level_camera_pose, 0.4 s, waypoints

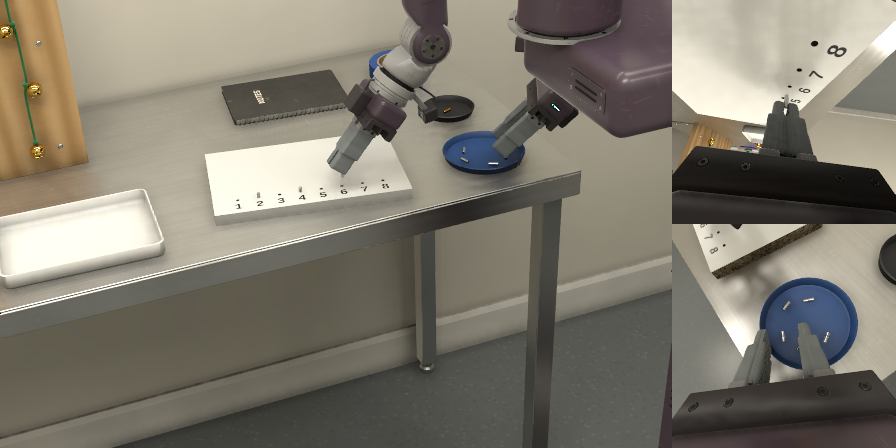R 216 808 1536, -68 73 8, 12 0 99, 34. L -40 797 1470, -60 78 -18, 28 -1 -96, 4. Camera 855, -3 52 85, 100 6 0
R554702634432573508512500599034 L490699618440578482528499404004

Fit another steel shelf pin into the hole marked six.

L490700617440578482528500404005
